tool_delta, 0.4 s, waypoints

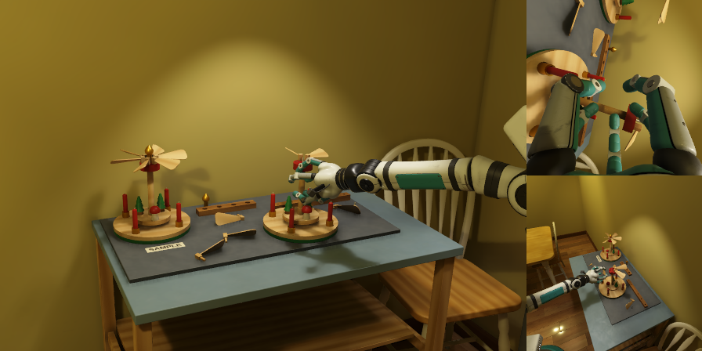R 121 588 1641, -68 33 65, 35 -64 69, 53, tips 0 -35 146, 33 -10 146, 20 28 146, -20 28 147, -33 -11 146. Base. Camera 772, 1 33 95, 100 -2 0

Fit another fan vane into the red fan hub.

R530421577519462522501i500500500m500500500r500500500l500500500 B500500500
